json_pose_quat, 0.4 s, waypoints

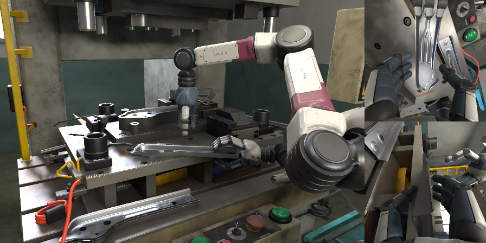R 565 351 9, 13 99 0, 0 0 100, 31, tips 0 -25 145, 23 23 146, 0 23 146, -23 23 146. L 579 461 96, 3 0 -100, -99 14 -3, 58, tips 0 39 145, 23 -36 147, 0 -37 147, -23 -37 147. Camera -344 541 380, 96 -7 -27, -7 -100 1
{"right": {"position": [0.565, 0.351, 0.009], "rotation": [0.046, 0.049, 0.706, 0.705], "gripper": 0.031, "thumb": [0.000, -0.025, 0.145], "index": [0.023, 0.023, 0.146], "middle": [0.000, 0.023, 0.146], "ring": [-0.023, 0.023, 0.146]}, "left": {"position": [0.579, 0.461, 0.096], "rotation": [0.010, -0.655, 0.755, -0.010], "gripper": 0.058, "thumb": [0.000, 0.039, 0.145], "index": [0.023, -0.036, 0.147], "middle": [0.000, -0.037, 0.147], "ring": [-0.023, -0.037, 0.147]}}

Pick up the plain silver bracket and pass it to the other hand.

{"right": {"position": [0.565, 0.351, 0.010], "gripper": 0.019, "thumb": [0.000, -0.020, 0.145], "index": [0.023, 0.017, 0.146], "middle": [0.000, 0.017, 0.146], "ring": [-0.023, 0.017, 0.146]}, "left": {"position": [0.561, 0.459, 0.095], "rotation": [0.077, -0.651, 0.750, -0.091], "gripper": 0.032, "thumb": [0.000, 0.026, 0.144], "index": [0.023, -0.027, 0.146], "middle": [0.000, -0.026, 0.146], "ring": [-0.023, -0.026, 0.146]}}
